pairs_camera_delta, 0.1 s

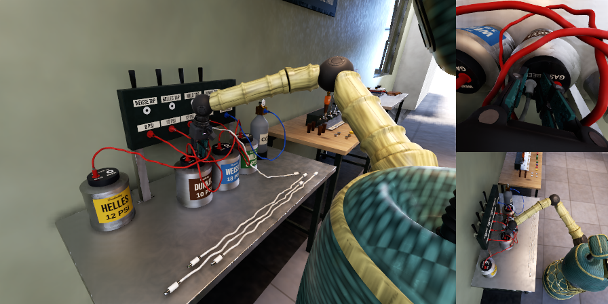R -133 2 997, -16 79 59, -84 21 -50, 26. Base. Camera 638, 0 -92 -39

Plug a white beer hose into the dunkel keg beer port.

position x=+0 y=+0 z=+0 grip=+7 | base forward=+0 left=+0 turn_left=+0.0
